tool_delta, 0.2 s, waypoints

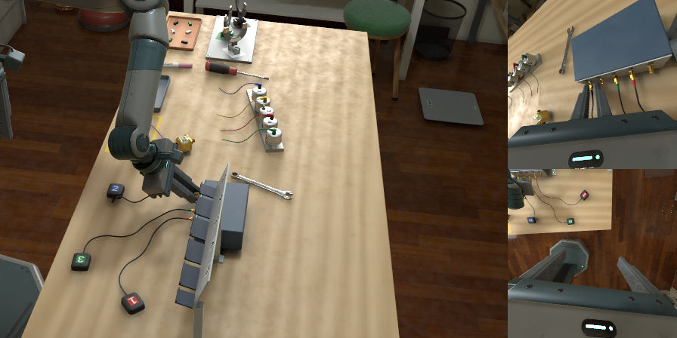R -402 747 927, 0 100 0, -27 0 -96, 128. L -61 1103 1263, 53 79 31, -8 41 -91, 14. Camera 1136, 5 63 78, 100 -8 0

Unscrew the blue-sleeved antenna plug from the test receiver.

R500499500500500500500 L499499499504500502488
